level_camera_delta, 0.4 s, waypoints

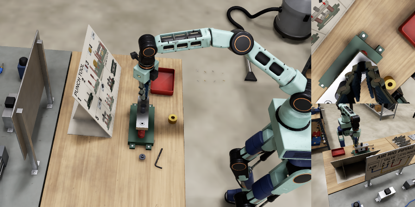R 61 1359 1156, 1 100 0, 59 -1 81, 11. Base. Camera 2410, 6 77 63, 100 -8 0

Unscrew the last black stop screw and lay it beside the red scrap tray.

R501488506500500500489 B500500500
